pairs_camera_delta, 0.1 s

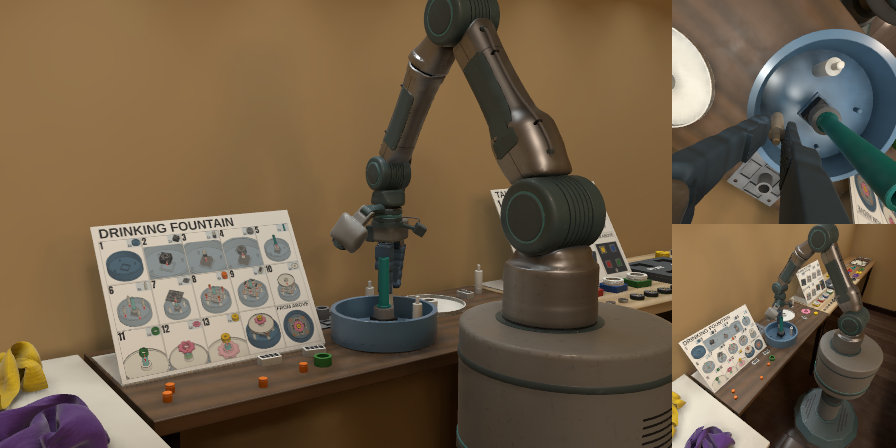R 110 138 1637, -1 99 13, -53 10 -84, 18. Base. Camera 470, -1 -99 -14

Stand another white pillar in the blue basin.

position x=+0 y=+0 z=+0 rotation rx=-0.3 ry=+0.0 rz=+0.0 grip=-18 | base forward=+0 left=+0 turn_left=+0.0
